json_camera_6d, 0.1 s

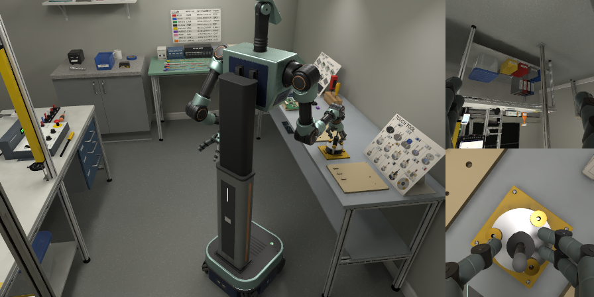R 694 -62 1958, 24 66 71, 72 37 -59, 42, tips 0 -30 146, 12 29 147, -12 29 147. L -94 33 1961, -59 81 -6, 63 41 -66, 126, tips 0 75 145, 12 -74 147, -12 -74 147. Base. Camera 1964, -1 -84 -54
{"right": {"position": [0.694, -0.062, 1.958], "rotation": [0.650, -0.657, 0.382, 0.720, 0.370, -0.588], "gripper": 0.042, "thumb": [0.000, -0.030, 0.146], "index": [0.012, 0.029, 0.147], "middle": [-0.012, 0.029, 0.147]}, "left": {"position": [-0.094, 0.033, 1.961], "rotation": [0.508, 0.423, 0.751, 0.631, 0.411, -0.658], "gripper": 0.126, "thumb": [0.000, 0.075, 0.145], "index": [0.012, -0.074, 0.147], "middle": [-0.012, -0.074, 0.147]}, "base": [0.000, 0.000, 0.000]}

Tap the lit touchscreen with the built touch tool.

{"right": {"position": [0.693, -0.060, 1.956], "rotation": [0.468, -0.863, 0.192, 0.772, 0.294, -0.563], "gripper": 0.042, "thumb": [0.000, -0.030, 0.146], "index": [0.012, 0.029, 0.147], "middle": [-0.012, 0.029, 0.147]}, "left": {"position": [-0.095, 0.033, 1.961], "rotation": [0.508, 0.423, 0.751, 0.631, 0.411, -0.658], "gripper": 0.126, "thumb": [0.000, 0.075, 0.145], "index": [0.012, -0.074, 0.147], "middle": [-0.012, -0.074, 0.147]}, "base": [0.000, 0.000, 0.000]}
